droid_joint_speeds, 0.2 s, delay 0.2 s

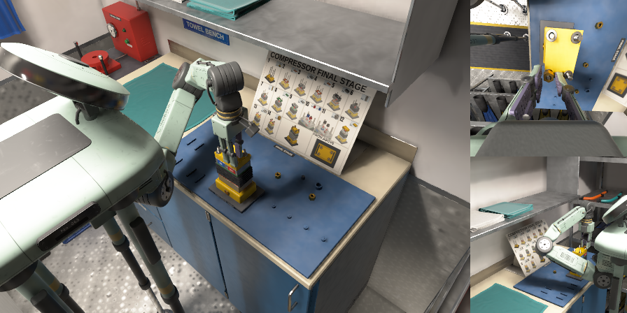R joints -27 110 41 122 -137 -115 152, 421 -165 214, 0 0 -100, 100 7 0, 24. Torso joints 617. Base. Camera -50 -705 912, 47 54 -70, 69 -72 -9

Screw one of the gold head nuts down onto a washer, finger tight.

[-0.32, 0.26, 0.10, 0.00, -0.10, 0.26, -0.68, 0.79, -0.001, 0.000, 0.000, 0.00]
